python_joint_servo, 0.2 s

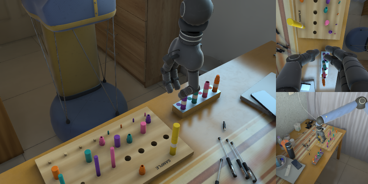R joints 118 5 -130 73 -66 40 -28, 899 -11 168, -8 -3 -100, -100 -4 8, 16, tips 0 -20 177, 15 19 178, -15 18 178. Torso joints 552. Base. Camera 1369 -461 686, -65 42 -64, 54 84 0
arm.servo_j([2.059, 0.094, -2.275, 1.272, -1.148, 0.703, -0.489])
arm.gripper.move(0.016)
arm.move_thumb(0.000, -0.020, 0.177)
arm.move_index(0.015, 0.019, 0.178)
arm.move_middle(-0.015, 0.018, 0.178)
torso.move(0.552)
base.move(0.000, 0.000, 0.000)

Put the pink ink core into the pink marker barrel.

arm.servo_j([2.054, 0.156, -2.279, 1.274, -1.183, 0.681, -0.564])
arm.move_index(0.015, 0.020, 0.178)
